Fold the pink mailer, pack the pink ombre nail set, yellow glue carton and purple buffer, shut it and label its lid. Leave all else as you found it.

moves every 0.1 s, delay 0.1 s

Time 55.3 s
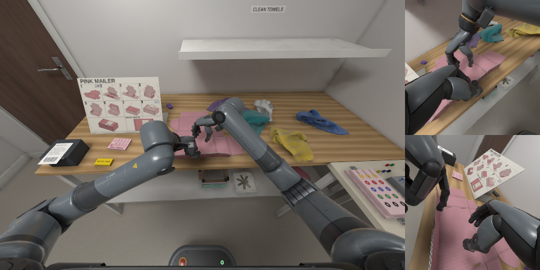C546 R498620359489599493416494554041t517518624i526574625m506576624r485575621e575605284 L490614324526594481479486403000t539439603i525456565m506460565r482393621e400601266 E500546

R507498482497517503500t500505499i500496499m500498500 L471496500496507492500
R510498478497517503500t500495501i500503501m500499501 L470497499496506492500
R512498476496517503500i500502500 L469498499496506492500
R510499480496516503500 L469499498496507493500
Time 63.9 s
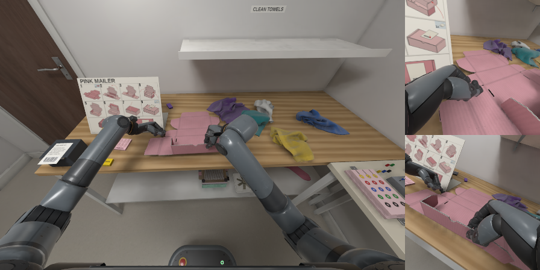C546 R506615344466594494484500599000t517538623i524552624m506552625r487550620e573619263 L451629366569569479488482402000t539439603i525456565m506460565r482393621e400602264 E500546

R500527500 L509500500
R500533500 L505499500r500502501
R500530500 L505497500r500503501
R500518500 L511489500r500505502
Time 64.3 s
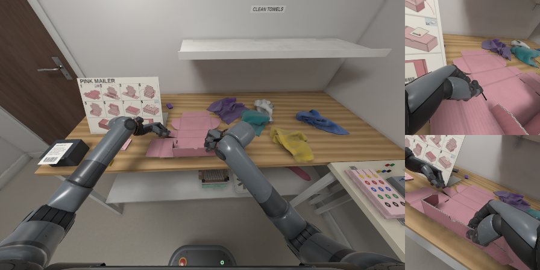C546 R506623344466594494484500599000t517538623i524552624m506551625r487550620e574621259 L455630367569570480489483402000t539439603i525456565m506460565r482391620e402603264 E500546

R500506500 L518481500r501505502
L526481501r500505502
L531486502r500502501
L534497502r500500499
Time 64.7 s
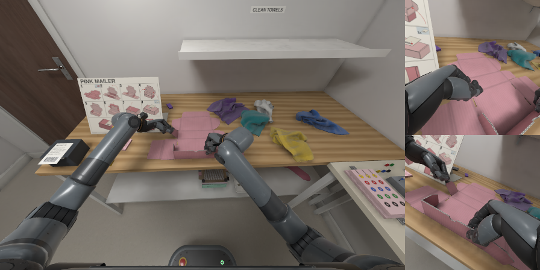C546 R506627345466594495484500599000t517538623i524552624m506551624r487549620e574621257 L462623367569570480489483402000t539439603i525456565m506460565r482396622e403603267 E500546

L533508502r500496498
L527517502r499494497
L519521502r499492497
L510515501
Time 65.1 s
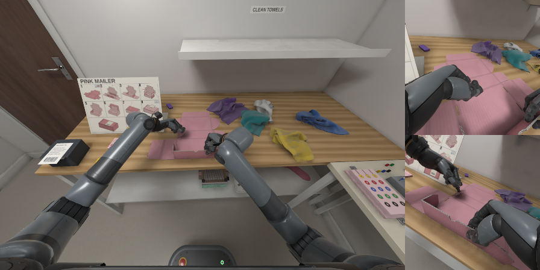C546 R506627345466594495484500599000t517538623i524552624m506551624r487549620e574621257 L476625368569570480489483402000t539439603i525456565m506460565r482393621e408605270 E500546

hold
Lr500502501
Lr501507503
L499499501r501510505
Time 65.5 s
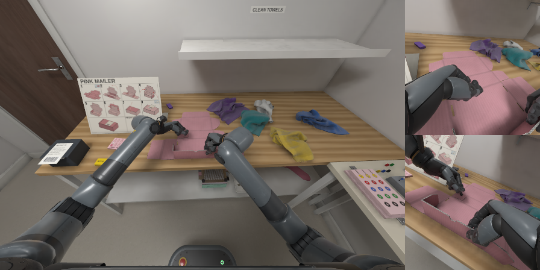C546 R506627345466594495484500599000t517538623i524552624m506551624r487549620e574621257 L478629368569570480489483402000t539439603i525456565m506460565r482389619e410606270 E500546

R500502500 L495487500499501500500r501511505
R500500500 L490472498r501510504
R500498500 L482464493r500505501
R500495499 L475466487r500496498
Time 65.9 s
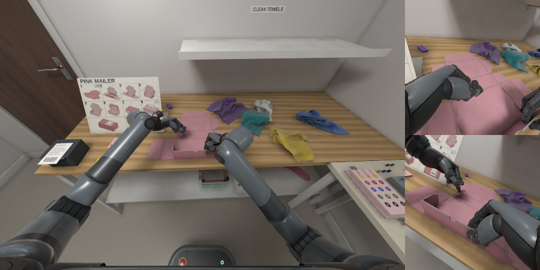C546 R506627344466594494484500599000t517538623i524552624m506551625r487550620e574621257 L475621367569570479488483402000t539439603i525456565m506460565r483401625e408604270 E500546

R499492499 L467472481r499492497
R499492500 L461478476r499493497
R500493500 L457490476500501499500r500496498
R500493500 L454499477
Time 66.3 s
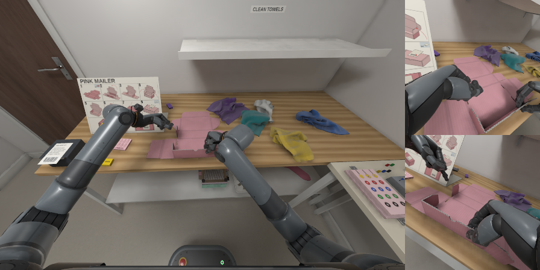C546 R506624344466594494484500599000t517538623i524552624m506551625r487550620e574621258 L461610358569570479488483402000t539439603i525456565m506460565r482394622e399601264 E500546

R500494500 L453505478
R500494500 L454507479
R500494500 L454509479
R500493500 L457512481
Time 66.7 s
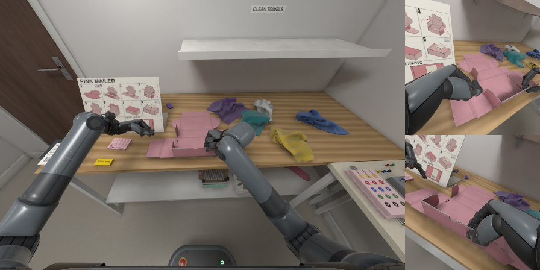C546 R506621344466594494484500599000t517538623i524552624m506551625r487550620e574620259 L441612349569569479487483402000t539439603i525456565m506460565r482393621e392600250 E500546

R500493500 L471522486
R500493500 L487532492
R501494500 L501535498500500501500
R501495500 L509531501500500501500
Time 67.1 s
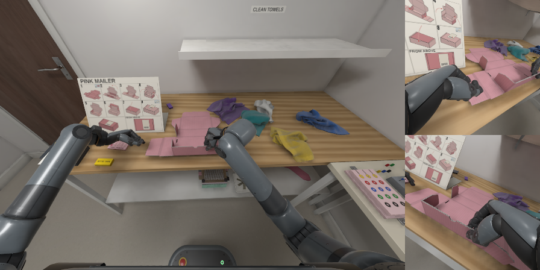C546 R506619344466594494484500599000t517538623i524552624m506551625r487550620e573620261 L431622344569569479487483402000t539439603i525456565m506460565r482393621e391601242 E500546

R500496500 L516520501
L520507500
R500510499 L516500500
R501522499 L507499500
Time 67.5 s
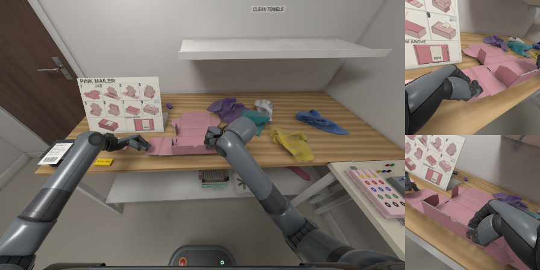C546 R506618344466594494484500599000t517538623i524552624m506551625r487549620e573620262 L437629344569570479487483402000t539439603i525456565m506460565r482393621e393604241 E500546

R500526500 L504499500r500501501
R499523500 L504497500r500502501
R499514500 L508484500500501502500r500503502
R499505500 L512471499501502505500r500505502
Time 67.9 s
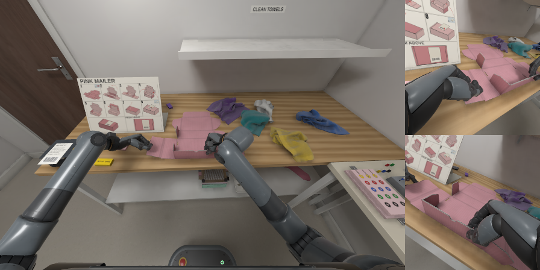C546 R506627344466594495484500599000t517538623i524552624m506551624r487549620e574621257 L439628344568570479488483402000t539439603i525456565m506460565r482392621e393604241 E500546

L517467499501502510500
L521470500502503515500r500503500e494488518
L524476501502503517500r500500498
L525482501502503516500r500497497
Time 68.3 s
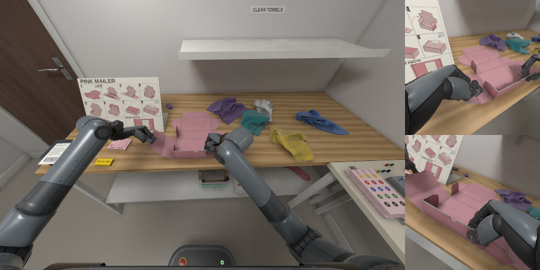C546 R506627344466594495484500599000t517538623i524552624m506551624r487549620e574621257 L446615344554581479487483402000t539439603i525456565m506460565r482396622e391600247 E500546

L527485500502503516500r499494497
L529487500503503516500r499492497
L536490501502503515500r499493499
Rr500497498 L542491502502503512500r500499501
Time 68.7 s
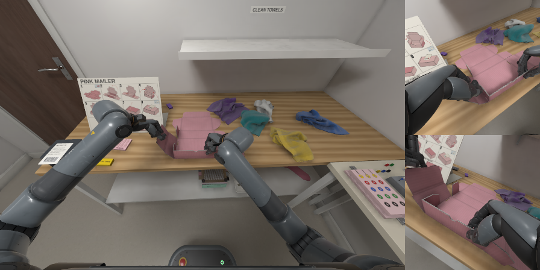C546 R506627345466594495484500599000t517538623i524552624m506551624r487549620e574621257 L457610344532593480488483402000t539439603i525456565m506460565r482390619e390595258 E500546

L540487502501502507500r501505504
L530480502r501508504
L508474501r501510504
L488473500r501509503
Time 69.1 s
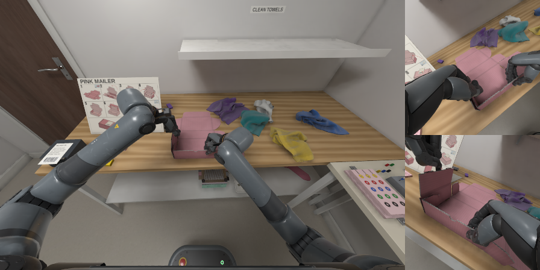C546 R505627344466594495484500599000t517538623i524552624m506551624r487549620e574621257 L471603344523595480488483402000t539439603i525456565m506460565r482394622e396592272 E500546

L475479499r500504500
L473487499r500497498
L482494500r499493497
hold
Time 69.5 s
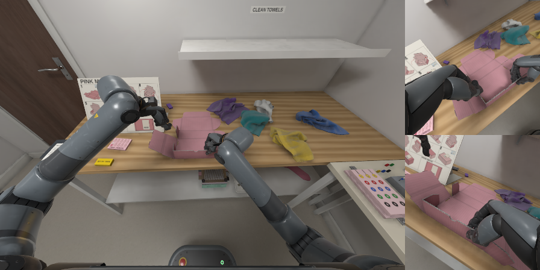C546 R506627345466594495484500599000t517538623i524552624m506551624r487549620e574621257 L462595344523595480488483402000t539439603i525456565m506460565r483398623e393588271 E500546

Lr500496499
hold
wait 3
L499501502
hold
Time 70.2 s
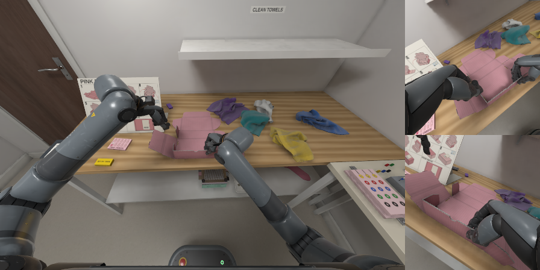C546 R506627344466594495484500599000t517538623i524552624m506551624r487549620e574621257 L461595344523595480487483402000t539439603i525456565m506460565r482393621e392588271 E500546

hold
Rr500498499
hold
Lt499498500i500503502
Lt499510511i499507525m500502511
Lt493535521i499490552m500488540
Lt484555518i503453559m500457555
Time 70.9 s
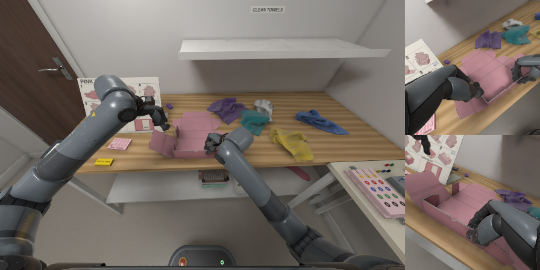C546 R506627344466594495484500599000t517538623i524552624m506551624r487549620e574621257 L461595344523595480487483402000t539449612i524459572m506462572r482393621e392588271 E500546

Lt481553507i505433540m500434544
Lt486536500i505449508m500445520
Lt491521496i502477497m500470503
Lt495510497m500489499
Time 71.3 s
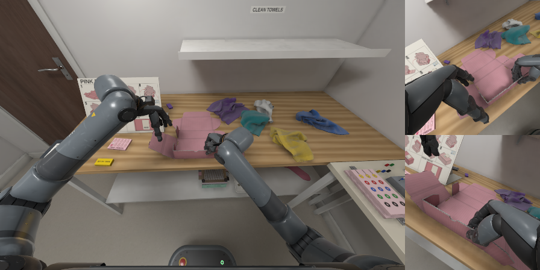C546 R506627344466594495484500599000t517538623i524552624m506551624r487549620e574621257 L461595344523595480487483402090t520505624i529398625m506400625r482393621e392588271 E500546

Li500498499
Lt499503499
Rt501512496i499493497m500497499r500499500 Lt500493501i500505500m500506500r500506500
Rt499500500i500499500m500499500r500499500 Lt500488501i499509500m500512500r501511500
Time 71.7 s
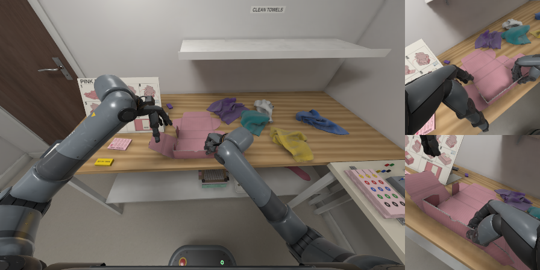C546 R506627344466594495484500599000t517538623i524552624m506551624r487549620e574621257 L461595344523595480487483402096t517512622i529397625m506393624r482393621e392588271 E500546

Rt500499500i500501500m500501500r500501500 Lt500490501i499512500m500513500r501511500
Rt500499500i500502500m500502500r500502500 Lt500490500i499511500m500512500r501511500
Rt500499500i500503500m500503500r500503500 Lt500488500i499512500m500512500r501511500
Rt500498500i500503500m500503500r500504500 Lt500487500i499511500m500512500r501511500
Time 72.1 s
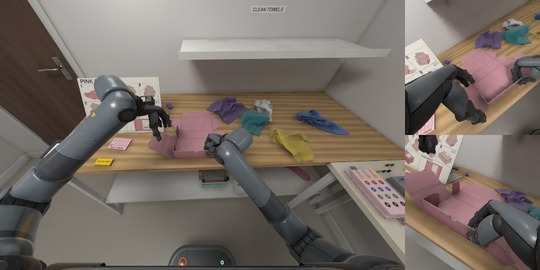C546 R506628344466594494484500599002t517535623i524554625m506553625r487551620e574621256 L461595344523595480487483402072t517498624i527411625m506409624r483408621e393588270 E500546

Rt500491500i501510500m500511500r499512500 Lt500487500i499511500m500512500r501511500
Rt500484500i501514500m500514500r498517501 Lt500488500i499510500m500512500r501511500
Rt500485500i501515500m500515500 Li500505500m500505500r501510500
Rt500492500m500511500r499512501 Lt500498500i500504500m500504500r500505500
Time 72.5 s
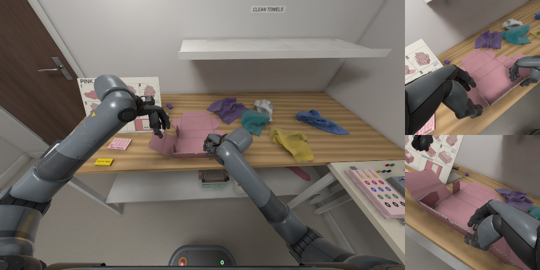C546 R506628344466594494484500599025t517524624i525566625m506565625r486565620e574621256 L461595344523595480487483402042t517483624i526425625m506424624r485422621e392588270 E500546

Rt500499500 Lt500498500m500502500r500503499
Lt500496499i500505499
Lt500499500i500500499r500501500
Li500499500
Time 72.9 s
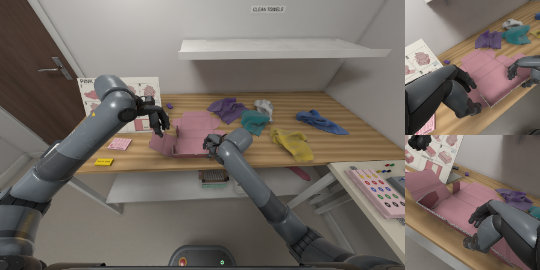C546 R506628344466594494484500599036t517520624i526573625m506573625r485573621e574621256 L461595344523595480487483402035t517479623i526429624m506427624r485426621e392588270 E500546

R500492500 L502503499501500499500
R500478500 L506509498502499499500
R506470496499498501500 L510516496503498498500
R517469489496494503500 L514520496503498498500
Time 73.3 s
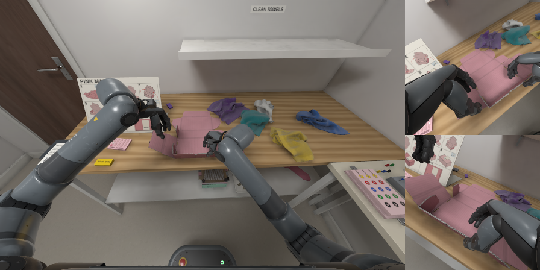C546 R506622344466594494483500599036t517520624i526573625m506573625r485573621e574621258 L463598344525595482488485402037t517480624i526427625m506427624r485426621e393589269 E500546

R526475482493489505500 L515522495504498498500
R533480479492486507500 L516523495505498497500
R536484477491486508500 L515524495504498497500
R537485476491485508500 L515523495504498497500
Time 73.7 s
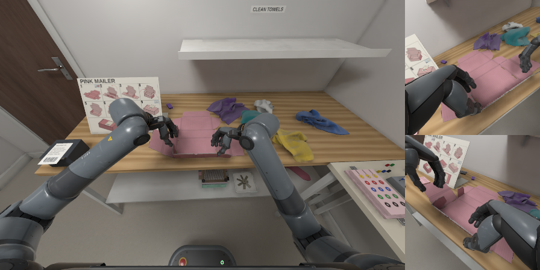C546 R517612336461589479467508594036t517520624i526573625m506573625r485573621e579619258 L469607342529595489490491401037t517480624i526427625m506427624r485426621e394595264 E500546

R537487476490485507500e521493495 L515523495504498497500
R536486477490485507500e535485496 L515522495504498498500
R535486478491486507500e543479495 L513519496504498498500
R531488480492487507500e540478494 L510515497503498498500
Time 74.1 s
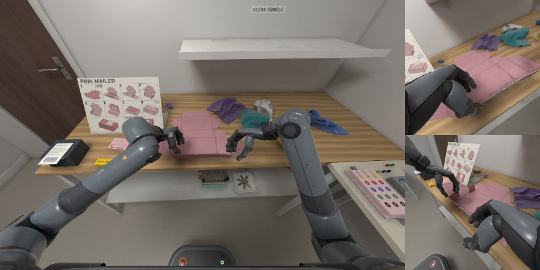C546 R533606325458581459447515583036t517520624i526573625m506573625r485573621e589616256 L476617340533594495493497400037t517480624i526427625m506427624r485426621e396601259 E500546

R522492486494491505500e528483495 L506510498502499499500
R510495494e513491498
R502499499e504497500
L499500500
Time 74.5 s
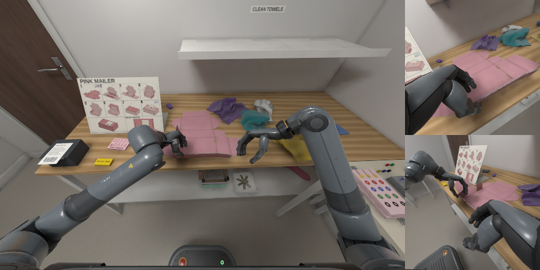C546 R540602320459576449437517576036t517520624i526573625m506573625r485573621e600609254 L478620340534594498494500400037t517480624i526427625m506427624r485426621e397604257 E500546

R500500500499499500500
R500500500
R500500500500500500500
hold
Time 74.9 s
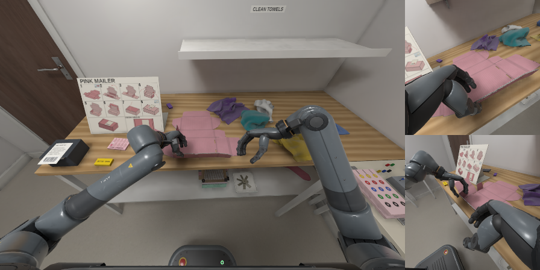C546 R540602320459575448437518575036t517520624i526573625m506573625r485573621e601609254 L478620340534594498494500400037t517480624i526427625m506427624r485426621e398604257 E500546

hold
L500499499
hold
hold
hold
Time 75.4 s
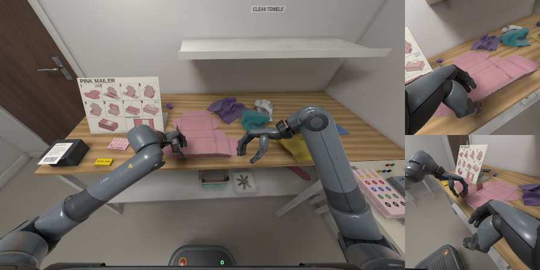C546 R540602320459575449437518576036t517520624i526573625m506573625r485573621e601609254 L478619339534594498494500400037t517480624i526427625m506427624r485426621e397604256 E500546

L501509500
L501518500
L502521501
L502518501
